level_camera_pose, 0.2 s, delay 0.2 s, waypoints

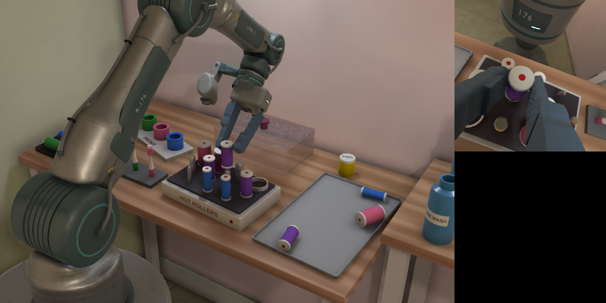R -18 628 1104, -39 71 -59, -85 -4 52, 27. Base. Camera 780, -1 51 86, 100 2 0
R496657526461571441415496552027 B500500500

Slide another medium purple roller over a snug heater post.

R496662526461571442415496552000 B500499500
